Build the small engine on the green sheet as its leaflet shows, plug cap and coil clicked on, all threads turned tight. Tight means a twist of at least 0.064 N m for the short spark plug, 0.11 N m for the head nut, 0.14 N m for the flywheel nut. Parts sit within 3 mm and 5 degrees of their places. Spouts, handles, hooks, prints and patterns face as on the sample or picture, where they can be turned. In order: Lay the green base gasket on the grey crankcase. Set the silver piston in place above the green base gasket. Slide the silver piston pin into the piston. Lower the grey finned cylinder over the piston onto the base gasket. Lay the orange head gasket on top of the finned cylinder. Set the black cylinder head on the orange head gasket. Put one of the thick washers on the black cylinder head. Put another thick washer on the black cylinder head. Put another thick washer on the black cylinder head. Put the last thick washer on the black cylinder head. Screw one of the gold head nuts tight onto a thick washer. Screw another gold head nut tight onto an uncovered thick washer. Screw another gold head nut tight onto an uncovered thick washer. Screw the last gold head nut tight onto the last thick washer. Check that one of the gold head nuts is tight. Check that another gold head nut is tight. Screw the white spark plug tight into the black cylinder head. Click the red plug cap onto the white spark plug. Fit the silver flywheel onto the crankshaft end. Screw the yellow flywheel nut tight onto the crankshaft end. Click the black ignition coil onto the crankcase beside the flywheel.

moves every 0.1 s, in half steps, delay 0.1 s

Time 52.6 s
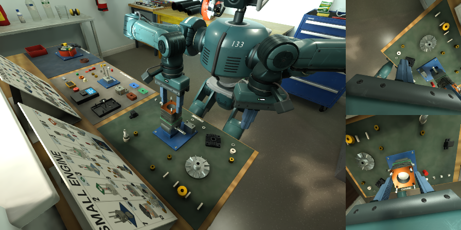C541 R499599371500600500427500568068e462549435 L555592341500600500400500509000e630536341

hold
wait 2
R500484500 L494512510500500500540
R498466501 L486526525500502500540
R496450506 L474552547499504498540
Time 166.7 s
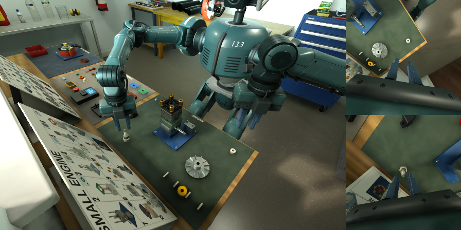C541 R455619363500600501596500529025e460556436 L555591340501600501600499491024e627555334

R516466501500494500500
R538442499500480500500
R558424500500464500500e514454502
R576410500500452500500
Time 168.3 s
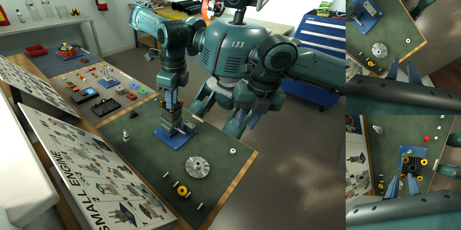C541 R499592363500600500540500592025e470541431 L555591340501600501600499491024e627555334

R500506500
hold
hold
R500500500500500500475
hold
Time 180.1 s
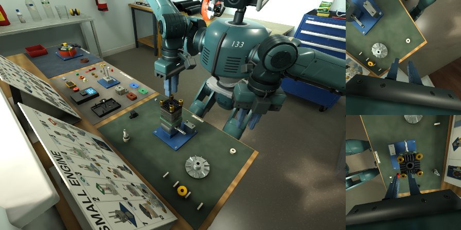C541 R498587379500600501438501421025e477516449 L555591341501600501600499491024e627555334

R436500476500448500500e475528490
R423522472500430500500
R417534468500420500500
R419544469500414500500
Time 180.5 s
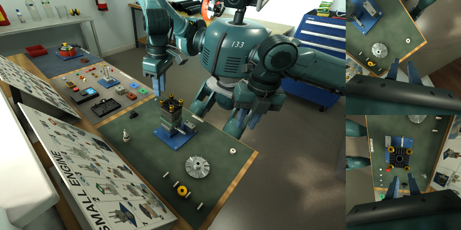C541 R485588374501600501473501404025e470524446 L555591340501600501600499491024e627555334

R421548468500410500500
R425554471498410501500
R427558472498412501500
R434564475498412501500
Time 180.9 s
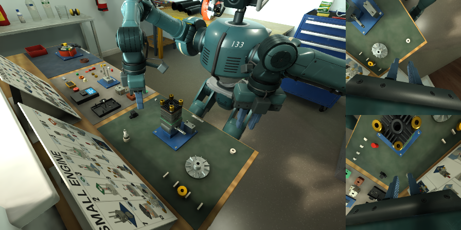C541 R468599368501600501536501407025e464538441 L555591340501600501600499491024e627555334

R441568476498416501500
R453568481498430501500
R466566486500448500500
R480552492500472500500
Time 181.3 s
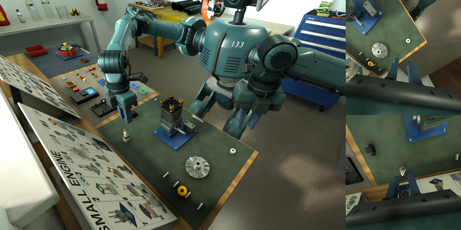C541 R457613364500600501579500438025e461549437 L555591340501600501600499491024e627555334

R492534497498490501500
R498514501
hold
hold
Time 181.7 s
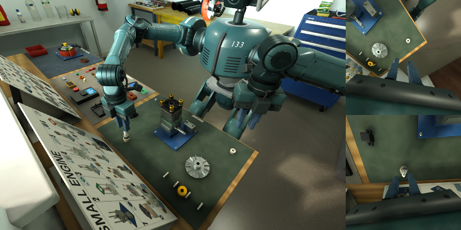C541 R455619363500600501584500445025e461552436 L555591340501600501600499491024e627555334

hold
R500500500
R502508499
R502518499501498502500
R500530500
R500536500
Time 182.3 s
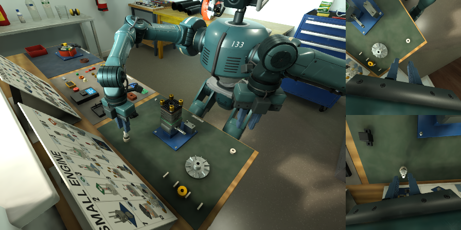C541 R455621363499600501584501446025e461553436 L555591340501600501600499491024e627555334

R500534500
R502526499
R500514500
R500506500
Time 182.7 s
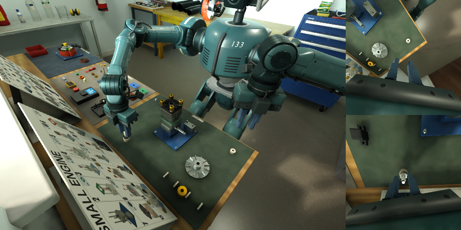C541 R455628363499600501584501446025e461556435 L555591340501600501600499491024e627555334

hold
hold
R500500500500500500482
hold
hold
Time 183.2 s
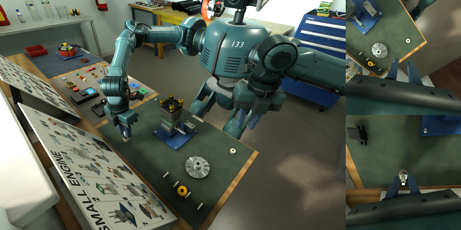C541 R455628363499600501584501446017e461556435 L555591340501600501600499491024e627555334

hold
hold
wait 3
R500490500e504488496
R500480500
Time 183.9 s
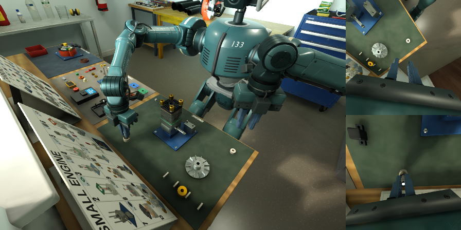C541 R455628363499600501584501446010e461555435 L555591340501600501600499491024e627555334

R500470500500498500500
R502464499500494500500
R507450501502482499500
R514434502502464499500
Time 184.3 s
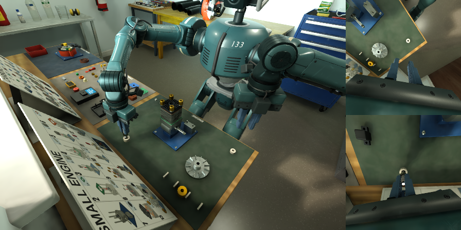C541 R455623363499600501585501447010e461553435 L555591340501600501600499491024e627555334

R525424505499438498500
R533422508499418498500
R542424508500408500500
R549426509500404500500
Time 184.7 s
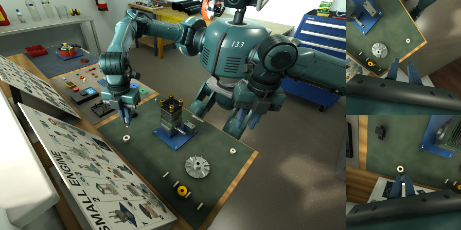C541 R461606364500600501600500493010e462545438 L555591341501600501600499491024e627555334

R555432510500404500500
R557436511501404497500
R564440512501404497500e513472503
R567444513500406500500
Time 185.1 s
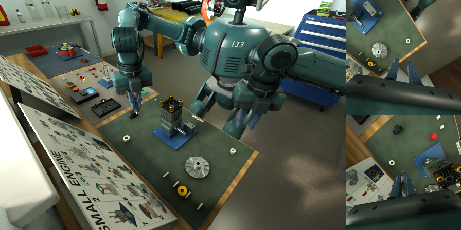C541 R471593366500600501586500551010e463541439 L555591341501600501600499491024e627555334

R572448513500404500500
R573456515500406500500
R574468514499412498500
R570480514499424498500
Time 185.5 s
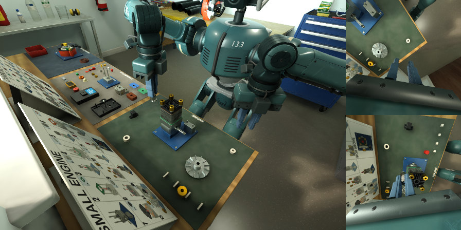C541 R488582369500600501526500596010e466536439 L555591340501600501600499491024e627555334

R557504511502444499500
R545524509502464499500
R524532503502482499500
R510528502499492498500
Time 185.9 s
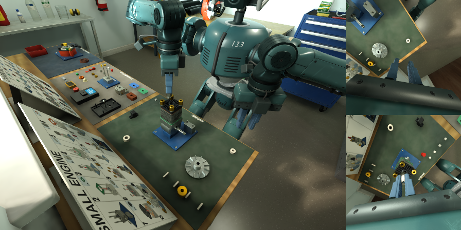C541 R498582371500600501492499600010e467537437 L555591340501600501600499491024e627555334

R503518501
hold
hold
hold
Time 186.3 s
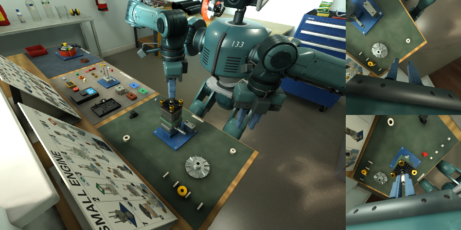C541 R499586371501600501488499599010e466539437 L555591340501600501600499491024e627555334

R498504501501502502500
R498508501
R498510501
R500510500498502501500
R500510500
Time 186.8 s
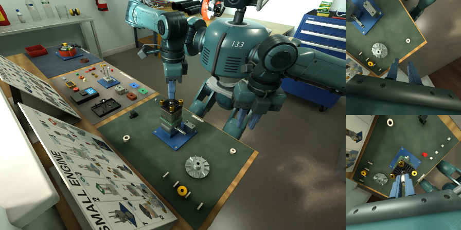C541 R499588371500600501489499599010e466539437 L555591340501600501600499491024e627555334

R500510500
hold
hold
R497502499500522500500e504490503
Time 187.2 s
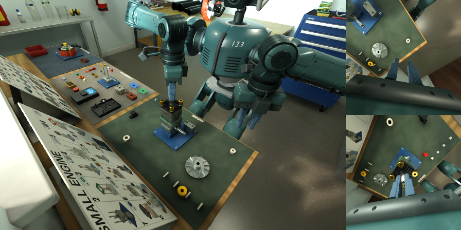C541 R499589371500600500490499600010e466540437 L555591341501600501600499491024e627555334

R497502499500550500500
R497502499500580500500
R497502499500600500500
R497502499500612500500e511476508
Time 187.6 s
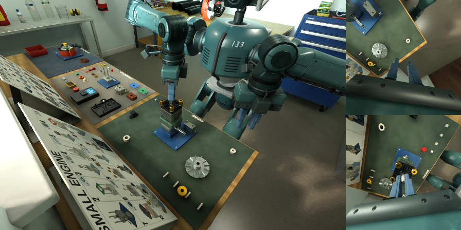C541 R499589371500600501530500595010e467536438 L555591341501600501600499491024e627555334

R497502499500616500500
R497502499500616500500
R497502499500612500500
R497502499498594501500
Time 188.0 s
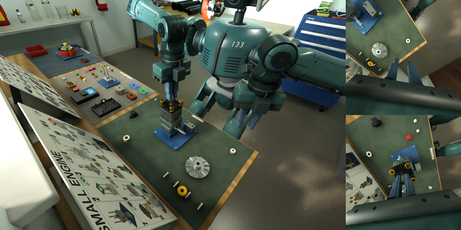C541 R499589371500600501585500553010e469533439 L555591341501600501600499491024e627555334

R497502499498570501500e512480505
R497502499500538500500
R497502499500516500500
hold
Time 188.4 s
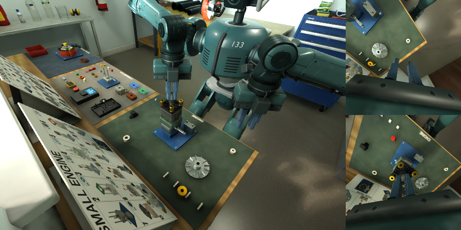C541 R499589371500600501600500504010e471529440 L555591341501600501600499491024e627555334

R497502499500500500495
hold
hold
R497502499500500500510
R497502499500500500504
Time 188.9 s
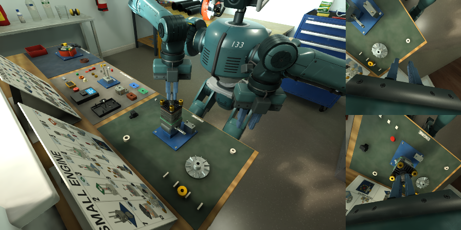C541 R499589371500600500600500503011e471529440 L555591341501600501600499491024e627555334

hold
hold
hold
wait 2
R501502484
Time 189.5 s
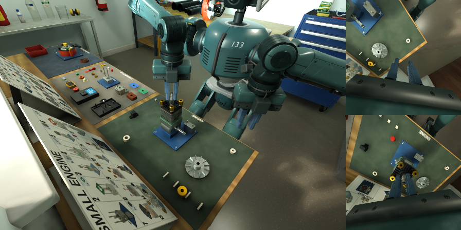C541 R499589371500600501600500503013e471529440 L555591340501600501600499491024e627555334

R503502474
R505502488
R509502518
R504500543
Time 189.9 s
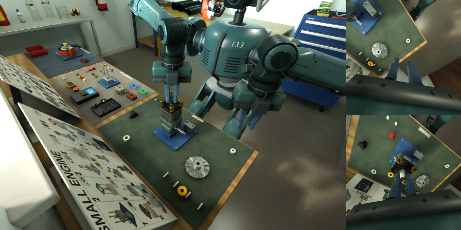C541 R499590368500600501600500503013e472530437 L555592340501600501600499491024e627555334

R496500549500500500500
R489498523
R487500487
R494502454
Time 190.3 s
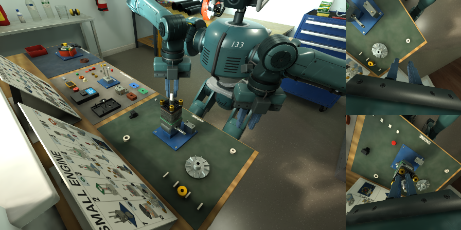C541 R498590375500600500600500503013e469529442 L555591341501600501600499491024e627555334

R501502439
R504502460
R508502498
R508498538
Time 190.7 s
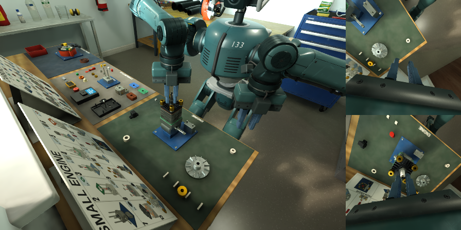C541 R499590367500600501600500503013e472531437 L555592340501600501600499491024e627555333

R501498555
R493500544
R487500513
R488500472
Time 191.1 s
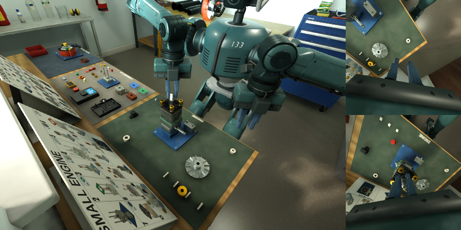C541 R499590375500600500600500503013e469529443 L555591341501600501600499491024e627555334

R495500446e528506459
R504500442
R506502468
R509502513
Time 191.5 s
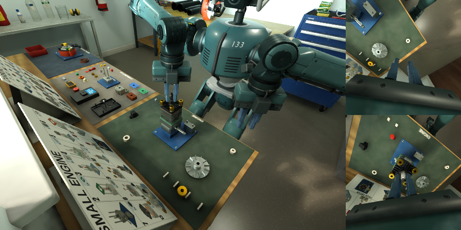C541 R499590367500600501600500503013e473530436 L555592340501600501600499491024e627555334

R507498546
R497498551
R490498539
R488500499
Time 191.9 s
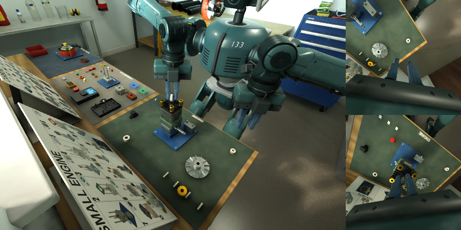C541 R499590374500600500600500503013e470528442 L555591340501600501600499491024e627555334

R490500462
R502502445
R502502445
R508502485
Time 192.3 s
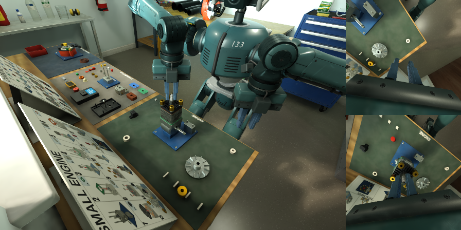C541 R499590370500600501600500504014e471530439 L555591341501600501600499491024e627555334

R511500526
R504498552
R494498555
R490498525
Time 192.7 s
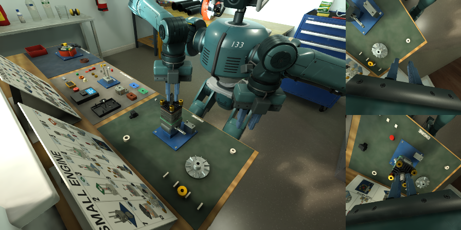C541 R500590372500600500600500503014e470529440 L555591340501600501600499491024e627555334

R486500485
R494502454
R501502441
R504502460
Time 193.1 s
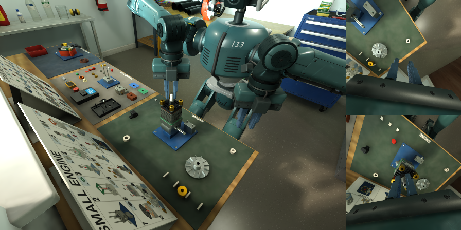C541 R499590372500600501600499504014e470530440 L555591341501600501600499491024e627555334

R508502498
R508498538
R499498556e478478545
R493500544
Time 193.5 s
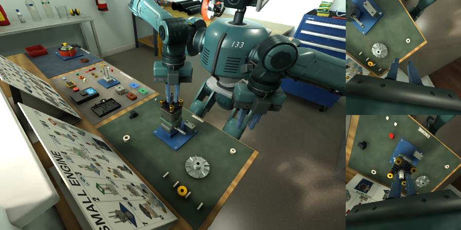C541 R500590371500600500600500503014e470529441 L555592340501600501600499491024e627555333

R488500513
R490500471
R495500446
R502500443
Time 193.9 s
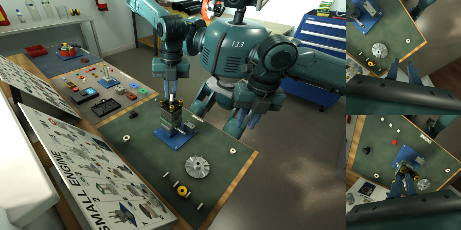C541 R499590373500600501600500504014e471530439 L555591341501600501600499491024e627555334

R506502468
R509500513
R507498546
R497498551
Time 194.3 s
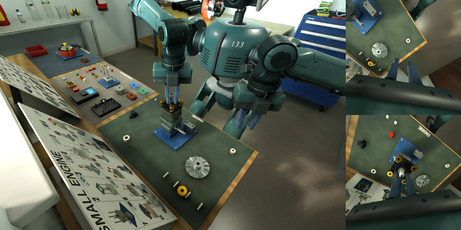C541 R500590368500600501600500503013e472530437 L555592340501600501600499491024e627555333

R490500539
R487500497
R490500462
R501500453
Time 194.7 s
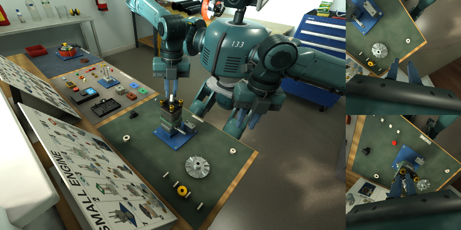C541 R498590374500600501600500504014e470529441 L555591341501600501600499491024e627555334

R501500457
R502502490
R500502518
R500500522
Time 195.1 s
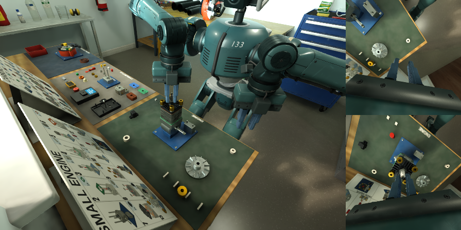C541 R499590368500600501600500503013e472530437 L555592340501600501600499491024e627555334

hold
hold
hold
R500500500501500502487
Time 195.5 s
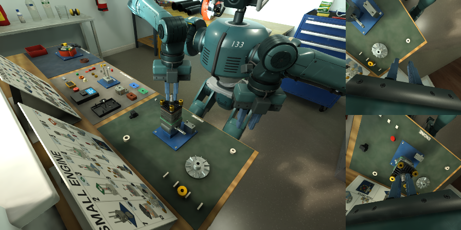C541 R499590371500600500600500503013e470530440 L555591340501600501600499491024e627555334

R500500500501504502500
R499500498500524500500
R499500498500548500500
R500500500500578500500e518476504
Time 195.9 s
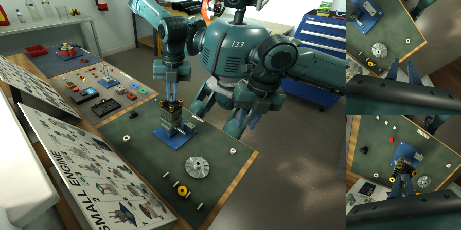C541 R499590371500600501599500487009e471529439 L555591341501600501600499491024e627555334

R500500500500602500500
R500500500500614500500
R500500500501616502500
R500500500501616502500
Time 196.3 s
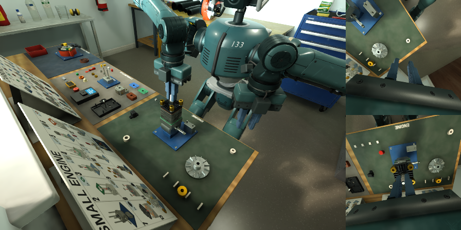C541 R499590371500600501563501422010e476523441 L555591340501600501600499491024e627555334

R500500500500616500500e531468504
R500500500500616500500
R500500500501616502500
R500500500501616502500
